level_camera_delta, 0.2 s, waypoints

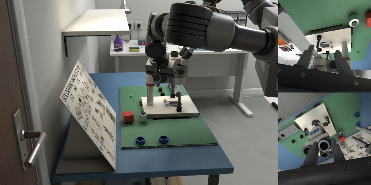R 238 257 1201, -28 96 -10, -15 -15 -98, 30. L 101 385 1049, 22 86 45, -90 0 44, 52. Camera 1360, 0 37 93, 100 1 0

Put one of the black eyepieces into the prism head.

R496506500500500500489 L500500500
